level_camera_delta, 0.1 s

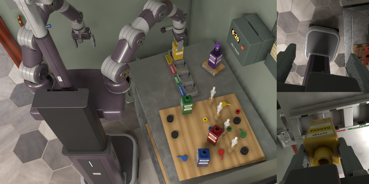R 131 1321 1173, -1 100 -1, 24 -1 -97, 54. L -408 1267 1158, 0 100 0, 100 0 -3, 94. Base. Camera 1511, -7 84 54, 100 8 0

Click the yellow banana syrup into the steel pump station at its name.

R495509538502499499491 L500500500500500500500 B500500500
